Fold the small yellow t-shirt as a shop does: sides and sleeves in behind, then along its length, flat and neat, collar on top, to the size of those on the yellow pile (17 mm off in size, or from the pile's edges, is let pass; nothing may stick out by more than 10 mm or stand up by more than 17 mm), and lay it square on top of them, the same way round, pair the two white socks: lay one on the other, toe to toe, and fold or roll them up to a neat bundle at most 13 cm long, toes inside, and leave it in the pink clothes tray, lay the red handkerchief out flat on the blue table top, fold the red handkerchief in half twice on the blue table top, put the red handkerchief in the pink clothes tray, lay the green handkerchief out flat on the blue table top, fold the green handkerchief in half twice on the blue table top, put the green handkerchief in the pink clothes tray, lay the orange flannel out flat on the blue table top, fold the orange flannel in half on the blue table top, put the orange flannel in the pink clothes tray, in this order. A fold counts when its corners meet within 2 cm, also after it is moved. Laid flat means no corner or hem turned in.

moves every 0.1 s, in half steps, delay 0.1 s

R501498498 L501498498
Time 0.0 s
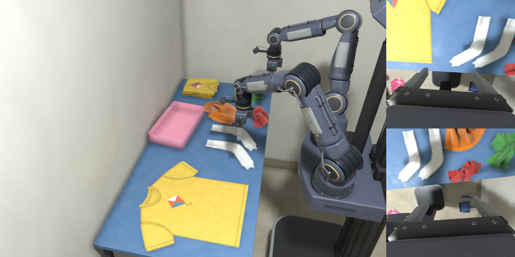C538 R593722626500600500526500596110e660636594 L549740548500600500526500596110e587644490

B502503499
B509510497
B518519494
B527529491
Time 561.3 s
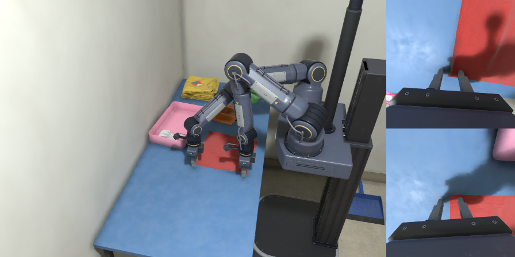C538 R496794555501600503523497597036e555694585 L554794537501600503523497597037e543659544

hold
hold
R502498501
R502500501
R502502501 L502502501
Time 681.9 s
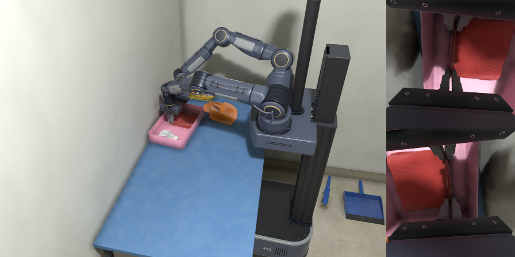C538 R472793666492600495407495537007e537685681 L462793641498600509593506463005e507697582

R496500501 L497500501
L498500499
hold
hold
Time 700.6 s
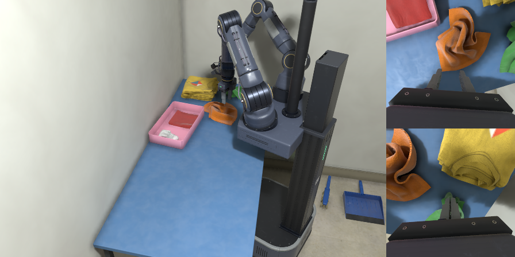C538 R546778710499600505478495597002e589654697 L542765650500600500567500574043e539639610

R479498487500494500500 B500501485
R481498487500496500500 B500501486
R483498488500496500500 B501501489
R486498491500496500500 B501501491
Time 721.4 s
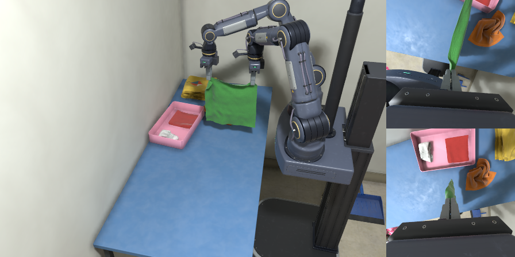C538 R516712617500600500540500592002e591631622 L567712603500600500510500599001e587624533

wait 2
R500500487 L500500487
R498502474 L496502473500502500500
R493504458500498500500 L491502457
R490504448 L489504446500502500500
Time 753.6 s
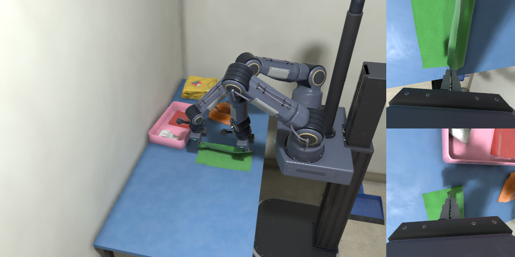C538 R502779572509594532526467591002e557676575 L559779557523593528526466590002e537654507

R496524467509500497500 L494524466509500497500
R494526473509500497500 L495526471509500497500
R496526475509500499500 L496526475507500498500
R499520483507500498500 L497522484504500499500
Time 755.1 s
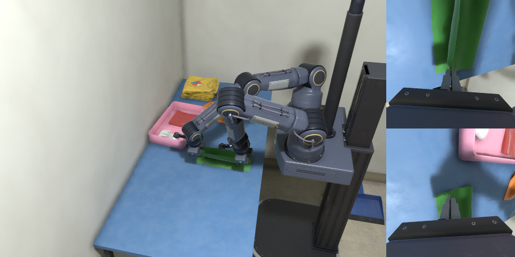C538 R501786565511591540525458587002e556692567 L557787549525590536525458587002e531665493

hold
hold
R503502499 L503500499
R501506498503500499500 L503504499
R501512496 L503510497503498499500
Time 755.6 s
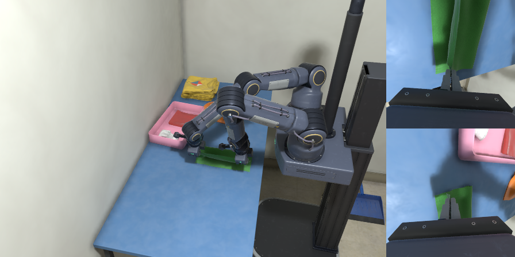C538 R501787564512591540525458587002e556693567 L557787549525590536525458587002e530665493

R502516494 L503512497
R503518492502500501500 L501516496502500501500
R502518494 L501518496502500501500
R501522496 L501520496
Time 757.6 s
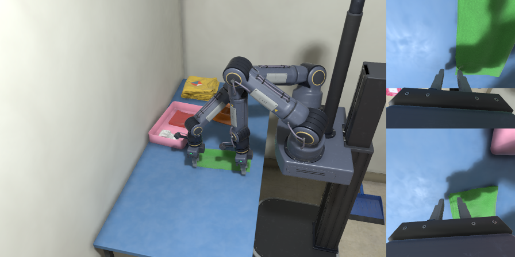C538 R497789552501600504528496596032e554683577 L554788537514599500527496596031e542653528

R510480508496500501503 L498478506496500501504e508484490
R512480508 L497480509496500501500
R513482511497500501500 L496484511496500501500
R509486510497500501500 L497488509497500501500
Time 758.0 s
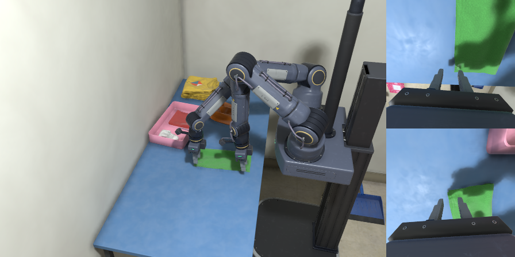C538 R499786554501600502528498596035e555677579 L554785539514599498527498596035e544649527

R508490509497500501500 L498492506
L501496504
R504498501 L501498503
L502498501
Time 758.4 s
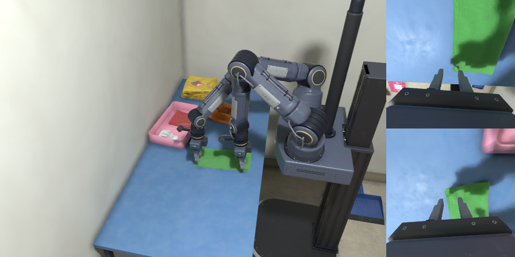C538 R500784555500600500528500596035e555675580 L553784540514599497527499596035e544649527

hold
R504498501500498500500
R506496506500494500500 L502500501499506502500
R509494511500490500500 L503500503499512502496
R514490520500482500500 L504500506499518502500
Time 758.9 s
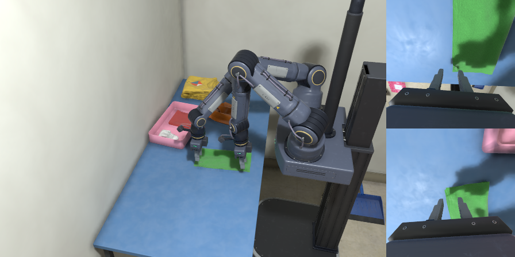C538 R501784556500600500525500597035e555674581 L553784540513599496530500596035e545648528

R521490524500476500500 L506498508501524503492
R525488527500472500500 L505498510501530503500
R528488530500468500500 L505500510501532503497
R526488530500468500500 L505500510501532503500
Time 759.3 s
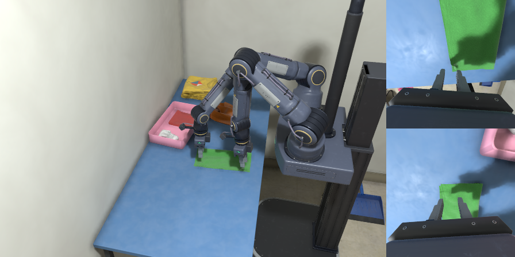C538 R505782561500600500507500600035e556668587 L554784541511599495547500588025e547648531

R528490530500468500500 L506500508501532503496
R529490527500468500500 L506502508501532503500
R529490527500468500500 L506502508501532503496
R529492527500468500500 L506500508502532501500
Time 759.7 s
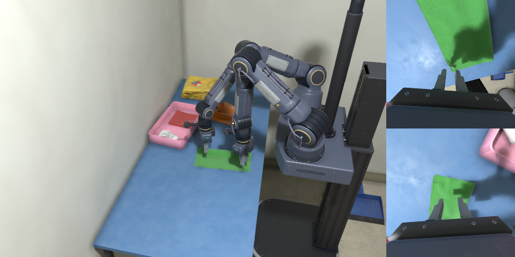C538 R511780567500600500482500598035e558663593 L554784543508600494567500575017e549648535

R530494525500468500500 L506500508502532501500
R530496523500470500500 L506502508503530503500
R530498523500470500500 L506502508503532503496
R532498524500470500500 L506502506503532503500
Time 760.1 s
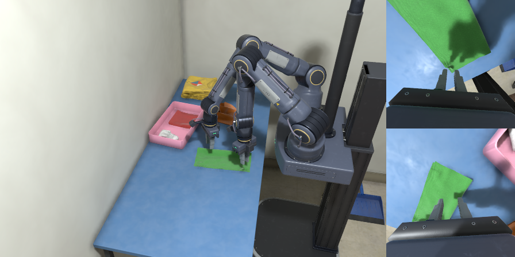C538 R517779572500600500460500592035e560659598 L555784545505600494582499557013e551648539

R531498521499472502500 L506502506504532501500
R532498519499472502500 L508504509506530502500
R532500519497472501500 L508504509506530502500
R535500520498472499500 L508504509506532502500
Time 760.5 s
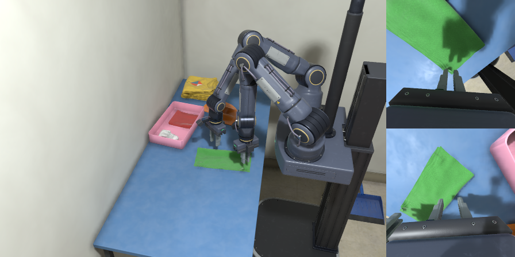C538 R523779576499600499441500581035e562656604 L556785547502600496593499537013e553649543

R535498520500472500500 L508504509506532500497
R534498518499472502500 L508506507506530500500
R535498514499474502500 L507508504506530502500
R537500515499472502500 L507508504506532502497
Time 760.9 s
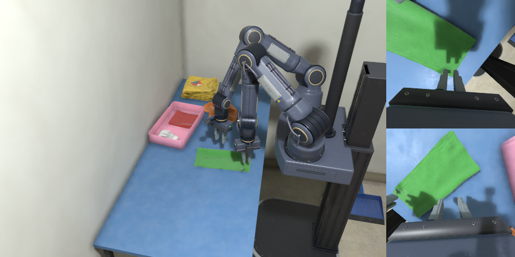C538 R530779580498600498426500567035e564653608 L558787549502600500599498514010e557650548

R535500514500474500500 L507506504504530501500
R521498507500484500500 L505504504502518501500
R508498501
R504498499500498500500 L502500501502502501500e497502497
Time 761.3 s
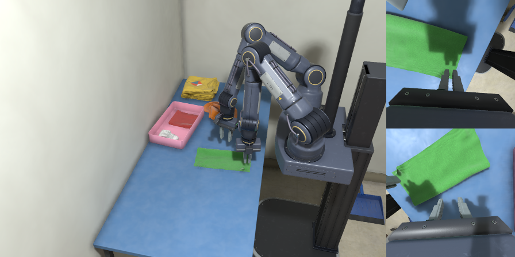C538 R536779583498600497417500555035e565652610 L559788549501600502600499497008e560651553

R516500501500490500500 L502502501504512501500e501504504
R530500506499478502500 L504506501504522501500
R540498507497472501500 L506512500504522501500
R542500506496470501500 L504516499502516501500
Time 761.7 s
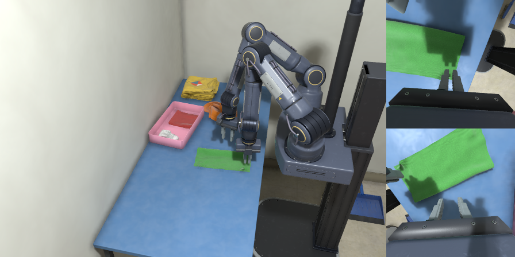C538 R540779583498600497411500546035e566650611 L559789550501600504599500486008e562653556

R544502502496470501500 L503520499
R545504498497470501500 L503522497
R546506494497474501500 L503518492
R546506490497482501500 L502510488
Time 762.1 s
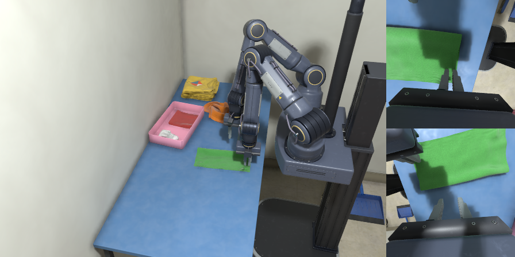C538 R549780584498600494403500526035e568649612 L559793549501600505598500481008e563659562

R544506483497490501500 L499504477
R543506479 L497500465
R541508474 L496498456
R537508470 L496498454
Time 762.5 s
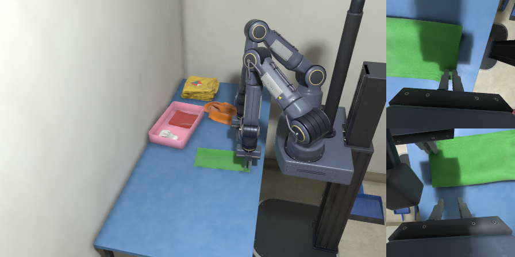C538 R558781580498600492402500519035e568647601 L559794544501600505598500481008e562661563

R523506480 L498500468500500500497e484508492
Le479500482
R503500497 L501496498499500502512e477490473
R512504489 L501484498e481474464
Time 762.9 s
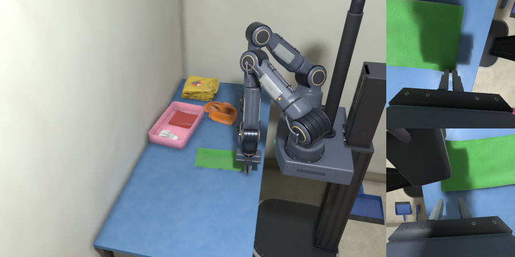C538 R562783577498600492402500519035e568647595 L558794539501600505598500481002e558661560

R520510479 L501470496500500500531e489460458
R520512479 L503464503503500499500
R512510483 L505464510504500499532
R506508489 L506474515504500499500
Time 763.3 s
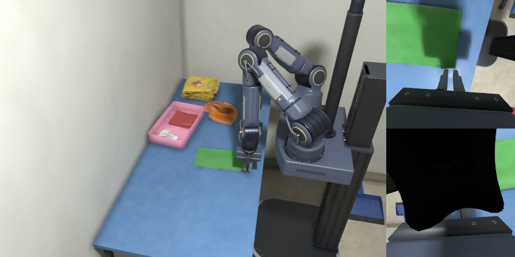C538 R565785573498600492402500519035e568649585 L558788539501600506598500481026e557652551

R503506492 L503482516
L503490509
hold
hold
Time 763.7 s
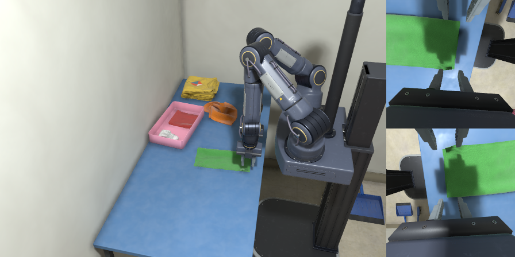C538 R565786572498600492402500519035e568649583 L558785542501600508598500481036e558649548

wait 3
L501500498
R503500499
hold
L502500501
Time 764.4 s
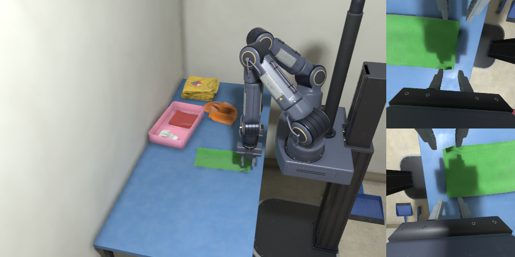C538 R565786572498600492402500519035e568649583 L558785541501600508598500481036e557649548

hold
hold
L505502504
L506504506502500501500
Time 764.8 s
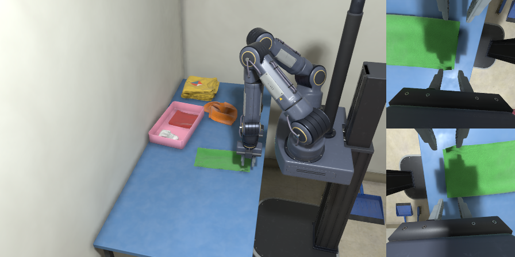C538 R565786572498600492402500519035e568649583 L559785542501600508598500481036e558650549

L504504506e497504503
Le487500487
R503500499500500500503 L501500503
L504504508
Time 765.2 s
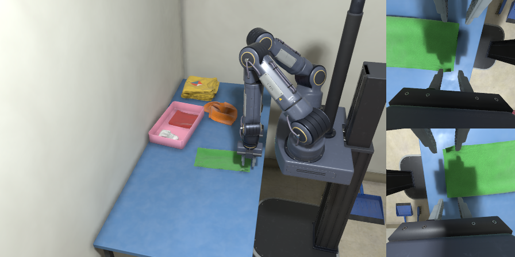C538 R565786572498600492402500519035e568649583 L559786543501600508598500481036e557650549

R504502499 L508510513e503512516
L507508511499500502500e496510507
Le487502489
hold
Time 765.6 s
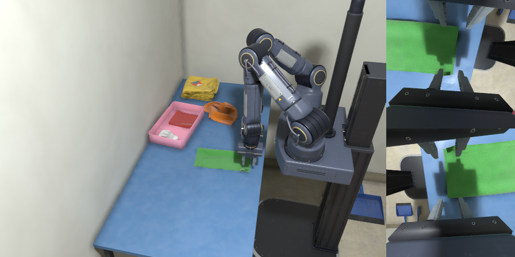C538 R565786572498600492402500519038e568650582 L560788545500600508598501481036e556652550

L503500499500500500503e485500482
R503502499501500503500 L505506504
R503506497 L506514506
L504512506e497514509
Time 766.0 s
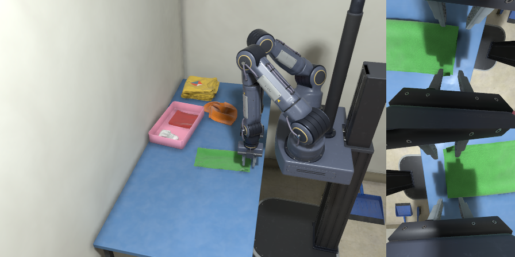C538 R566787571497600493402499519038e569650579 L560789545501600508598501481038e555653549

R502502501 Le489506494
L501500503e484500484
Le485502482
R503504497 L502508501
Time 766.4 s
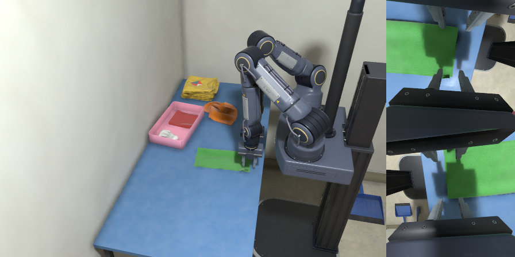C538 R566787572497600493402499519038e568651578 L560790546501600508598501481039e552654548

R504508495 L503518499
R504514493 L503520497
R504518493 L502516494
R503518491 L501510492
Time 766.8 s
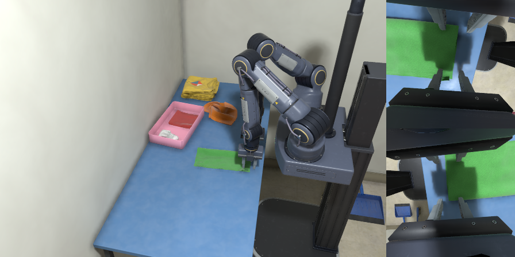C538 R566790570497600493402499519038e568653574 L560794545501600508598501481039e550658549

R500516487 L500506487
R498514487 L498502487
R501510490 L500498487
R502504494 L501498492
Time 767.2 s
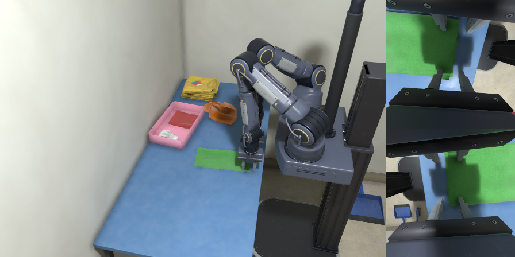C538 R566793568498600493402499519038e567657570 L560795543501600508598501481039e549659548

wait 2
R502500501
L502500501
R502502501 L502502501
R501502498 L502504501
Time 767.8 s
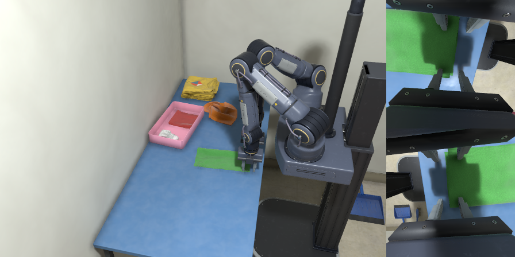C538 R566794568497600493402499519038e567657570 L560795542501600508598501481039e548660548

R501502498 L502504501
R502502501 L502504501
R502502501 L502504501
R502502501 L502506501
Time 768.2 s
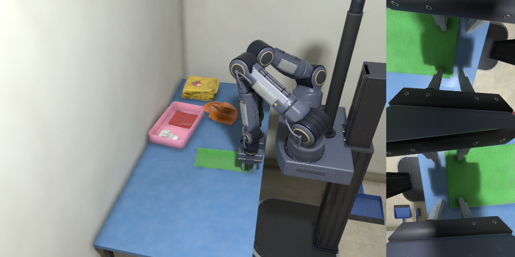C538 R566794568497600493402499519038e567658570 L560795542500600508598501481039e548661549

R501502498
R501502498 L502504501
R503504499
R504504501
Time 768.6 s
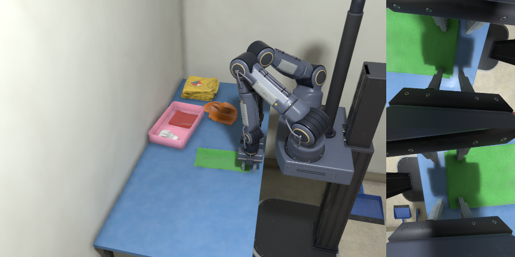C538 R565795567497600492402499519038e567658569 L560796542500600508598502482039e548661549

R506504502 L502502501
R506504502
hold
hold
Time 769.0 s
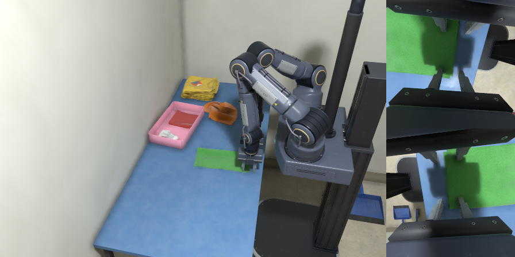C538 R565795567497600492402499519038e567659569 L560795542500600508598501482039e548661549

hold
R502500501500500500500 L502500501500500500500
hold
L502500501
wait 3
R502500501 L499500502
R497500503 L497500503 B497501500
R492498506 L492500506 B494501500
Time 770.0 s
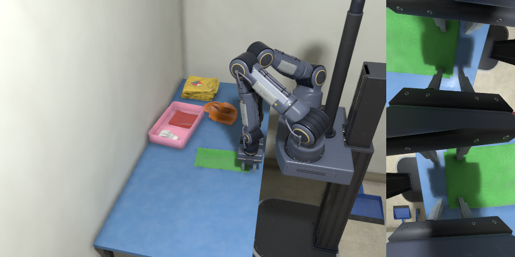C538 R565796567497600492402499519038e567659569 L560795542500600508598501481039e548660548

R487498506 L487500506 B492502499
R482500509 L484500509 B490502499
R478500509 L480500510 B488503499
R477498511 L477500511 B486503499
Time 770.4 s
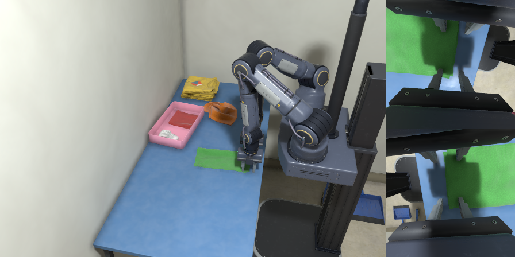C538 R565796567497600492402499520038e568659574 L560795542500600508598501481039e551659544

R475498513 L475500513 B486503499
R472500514 L475500513500498500500 B485503499
R474500514500498500500 L475500513 B485504499
R477500513 L475500513 B486504499
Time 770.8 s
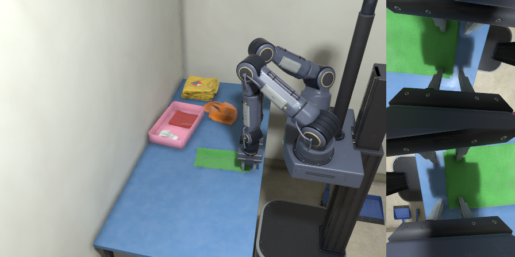C538 R565796567497600492402499520038e571659581 L560795542500600508598501482039e555659538

R477498511 L477500511 B487503499
R478498509 L480500510 B488502499
R482498509 L482500509 B489502499
R487500506 L487500506 B492502499
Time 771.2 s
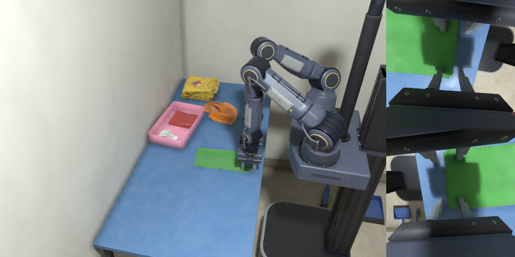C538 R565795567497600492402499519038e574660587 L560795542500600508598501481039e558659534

R492500504 L492500504 B495502499
hold
hold
hold
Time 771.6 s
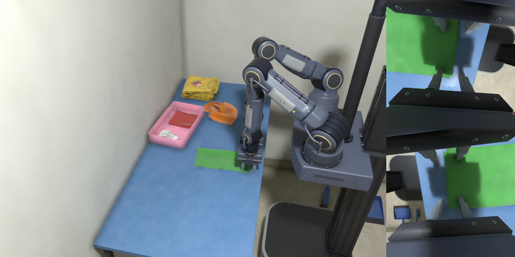C538 R565796567497600492402499520038e575661588 L559795542500600508598501481039e559659532

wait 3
R502502501
L502502501
R503504499 L502504501
hold
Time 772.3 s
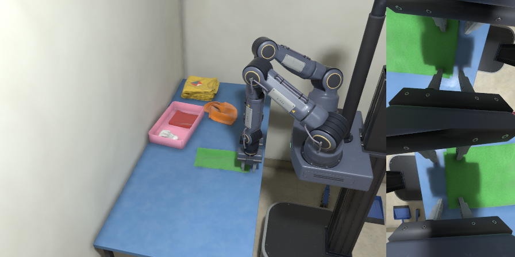C538 R565796567497600492402499520038e575661588 L559795542500600508598502481039e559659533

hold
hold
R502502501
L502504501
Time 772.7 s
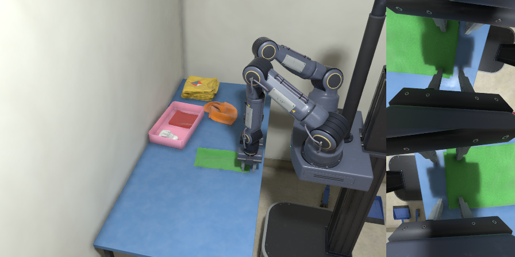C538 R565796567497600493402498520038e575661587 L559796542500600508598502481039e559659533

hold
hold
hold
R503504499499500502500 L502504501500500500500
L502504501501500503500
